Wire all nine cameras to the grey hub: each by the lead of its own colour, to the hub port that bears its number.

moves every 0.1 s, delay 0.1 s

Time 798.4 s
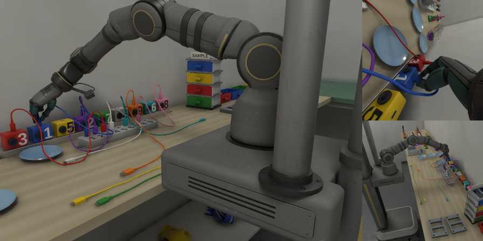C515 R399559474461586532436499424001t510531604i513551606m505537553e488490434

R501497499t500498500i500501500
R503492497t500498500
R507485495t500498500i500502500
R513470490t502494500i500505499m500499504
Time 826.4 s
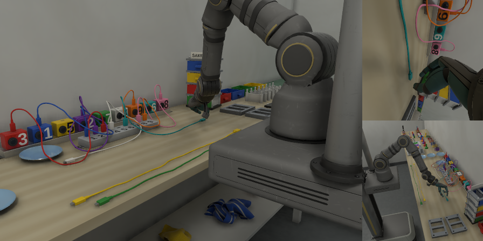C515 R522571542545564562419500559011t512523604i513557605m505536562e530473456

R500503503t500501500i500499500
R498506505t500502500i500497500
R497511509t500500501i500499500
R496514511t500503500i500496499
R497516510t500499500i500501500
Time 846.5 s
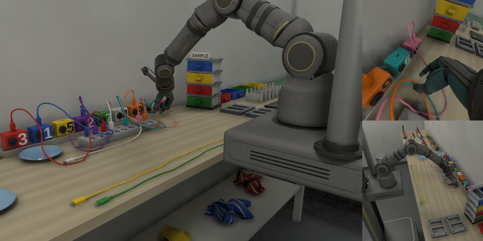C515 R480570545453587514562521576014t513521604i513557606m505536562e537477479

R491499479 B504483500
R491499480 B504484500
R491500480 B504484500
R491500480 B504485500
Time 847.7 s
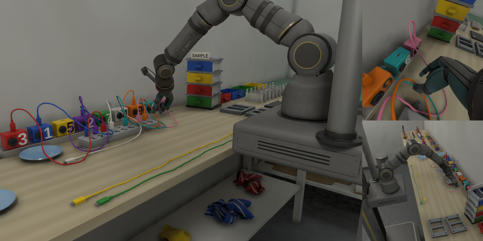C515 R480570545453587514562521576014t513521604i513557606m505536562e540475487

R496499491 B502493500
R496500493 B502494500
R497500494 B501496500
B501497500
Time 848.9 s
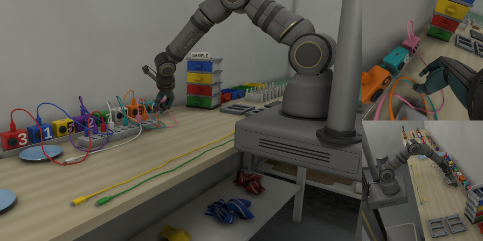C515 R481569543452587511561524575014t513521604i513557606m505536562e543473490

R510502520484497503500
R502507521485497503500
R494511521487498503500
R487514517490498502500
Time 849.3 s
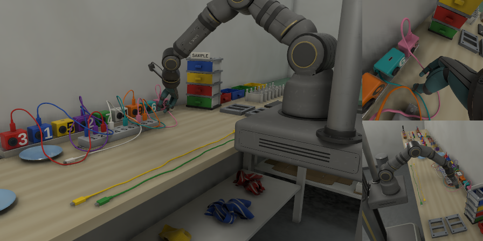C515 R484569548450587497559537572014t513521604i513557606m505536562e549474498

R484513512492499502500
R482510503495499501500
R482507496
R482504488
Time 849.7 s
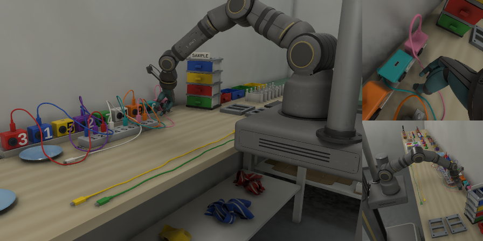C515 R479573552449585487557545569014t513521604i513557606m505536562e548482504

R484503485
R488503486
R492503489
R496503494
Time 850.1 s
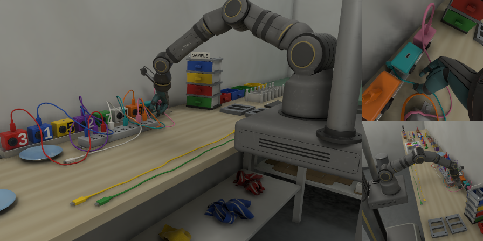C515 R474575548449585486557545569014t513521604i513557606m505536562e545484503

R498502497
hold
hold
R500500500
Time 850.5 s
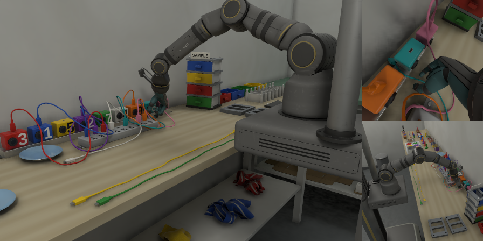C515 R473576547449585487557545569014t513521604i513557606m505536562e544485503

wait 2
Rt500504500i500494499
Ri500494500
Rt500504500i500494500
Rt500504500i500495500
Rt500504500i501494500
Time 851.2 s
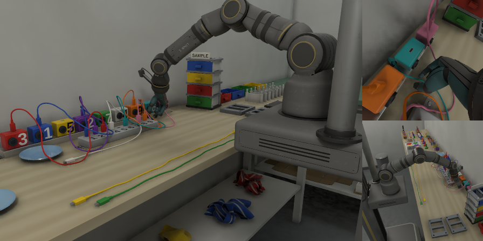C515 R473576547449585486557545569007t513525604i513552606m505536562e544485503

Rt500504500i501494500
Rt500504500i501494500
Rt500504500i501494499
Rt500504500i501494498
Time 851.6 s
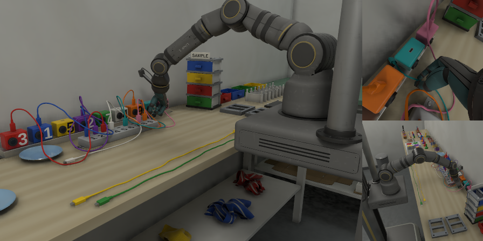C515 R473576547449585486557545569000t513529604i514545606m505537562e544485503

Rt500505500i501494498
Rt500505500
Ri500497499
Rt500505498i500494498
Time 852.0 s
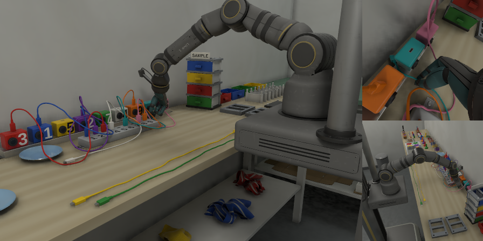C515 R473576547449585486557545569000t513532605i514544606m505537562e544485503

Rt501510496i502489496m500500497
hold
Ri502489496
Rm500500497
hold
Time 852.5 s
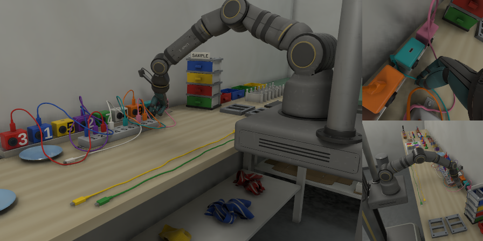C515 R473576547449585486557545569000t514532605i515544606m505537560e544485503

Rm500500497
Rm500500497
hold
R500497500m500500498
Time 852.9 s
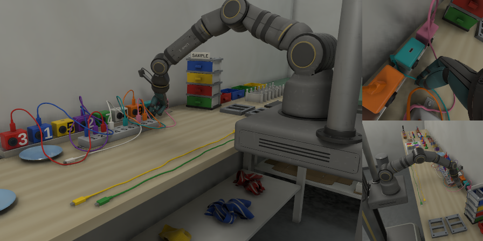C515 R473576547449585486557545569000t514532605i515544606m505537556e544485503

R500493501m500501498
R501485502
R501475503501500499500
R501465503502500498500
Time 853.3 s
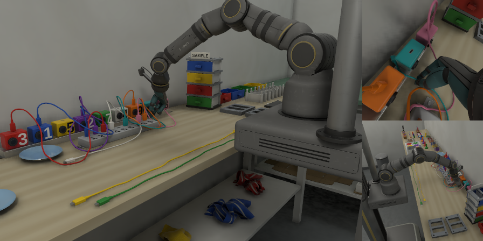C515 R473574547449585487557545569000t514532605i515544606m505537553e545484503

R502457503504500497500
R503453501505500496500
R506452499506500495500e505475484
R509454495507500494500
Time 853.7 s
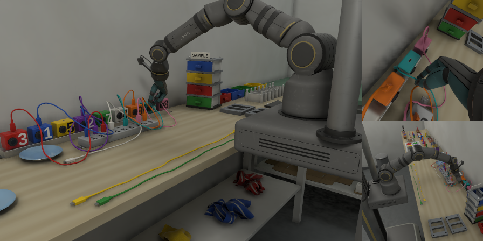C515 R473563548451587489558541570000t514532605i515544606m505538553e547479501

R514457489507500494500
R520462483507500494500
R524469476507500494500
R527478470507500494500
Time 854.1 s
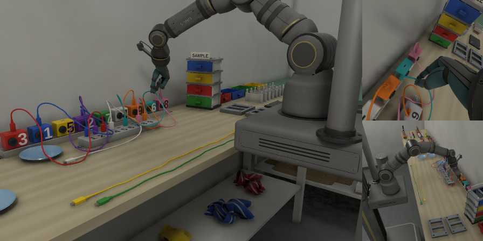C515 R477549545456590496560533573000t514532605i515544606m505538553e549470495

R528486466507500494500
R527493463506500494500
R525497462505500495500
R523500464504500496500
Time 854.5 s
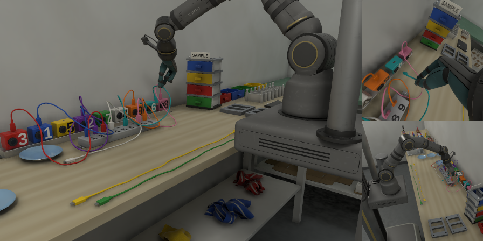C515 R485544536462592503561523575000t514532605i515544606m505538553e555460487

R520502468503500497500
R517503474
R513503478
R510502483
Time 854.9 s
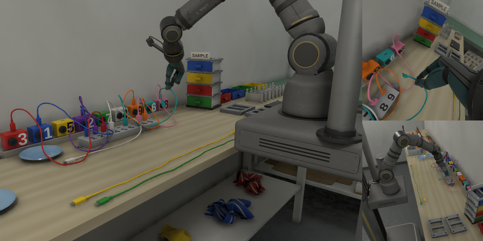C515 R492544525465593507562518576000t514532605i515544606m505538553e558456481

R507502488
R505501492
hold
hold
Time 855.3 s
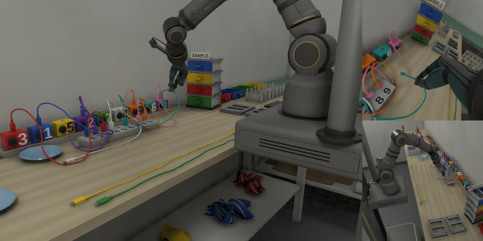C515 R495545521465594507562518576000t514532605i515544606m505538553e560454478

hold
hold
hold
hold
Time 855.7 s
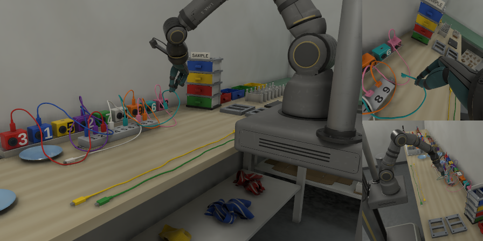C515 R495545520465594507562518576000t514532605i515544606m505538553e560454478

hold
hold
hold
hold
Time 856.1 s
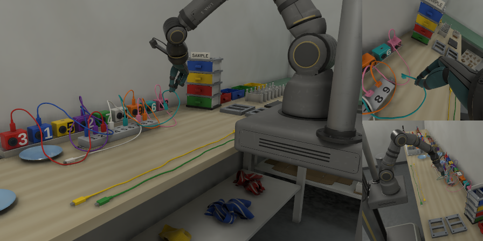C515 R495545520465594507562518576000t514532605i515544606m505538553e560454478

R499500495501496500500
R499501487502491500500
R497502473503481501500
R496503461505473502500
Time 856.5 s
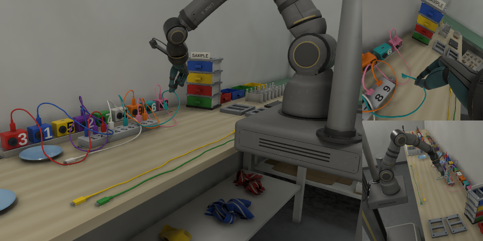C515 R495545519465594506560517578000t514532605i515544606m505538553e560454478

R494504452505466502500
R492505447506463502500
R490506445506461502500
R487507445506460502500
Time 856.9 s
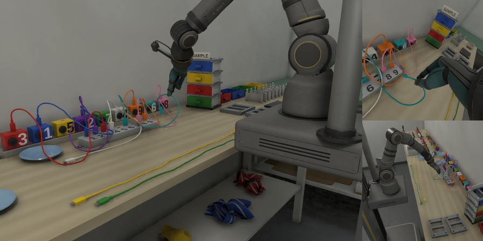C515 R493546506462593500532513594000t514532605i515544606m505538553e565450472

R482508446505459501500
R477510448504458501500
R471511451504458501500
R468512454504458501500
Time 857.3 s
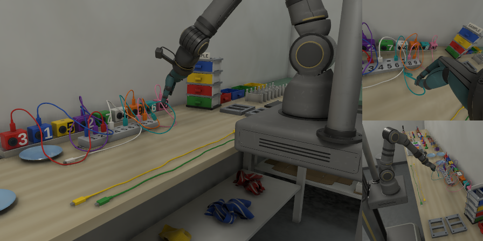C515 R488548488463592490490507599000t514532605i515544606m505538553e566449468

R465513455503458502500
R463513457503459502500
R463513458502462502500
R463512461502467502500
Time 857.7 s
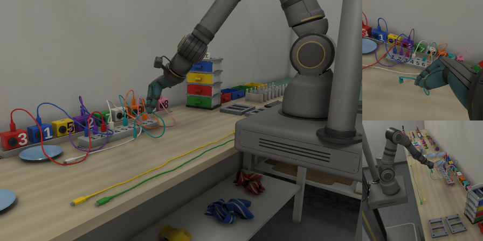C515 R478552474469593478448503585000t514532605i515544606m505538553e561452469

R469510467501476502500
R476508475501484501500
R486508487
R496509497
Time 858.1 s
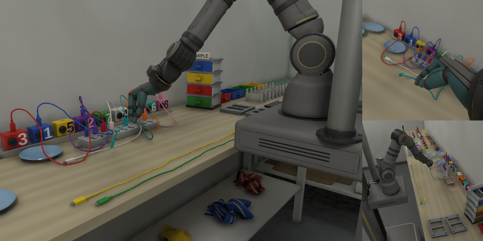C515 R468556462476593472425501566000t514532605i515544606m505538553e553456472

R505513508
R512517516
R518518523
R522518527
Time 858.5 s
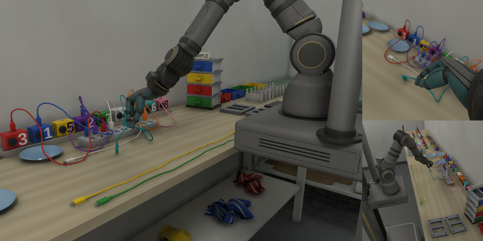C515 R468560463477593471423500563000t514532605i515544606m505538553e551458474

R523518529
R524518529
R524519529
R524520529
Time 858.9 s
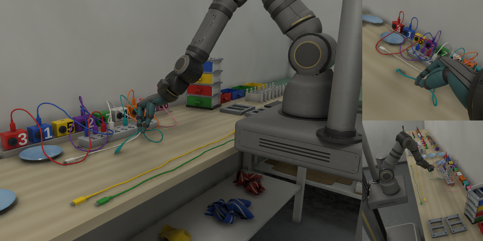C515 R475566471476593471423500563000t514532605i515544606m505538553e552460481

R524520529
R524520529
R523517527
R521515525
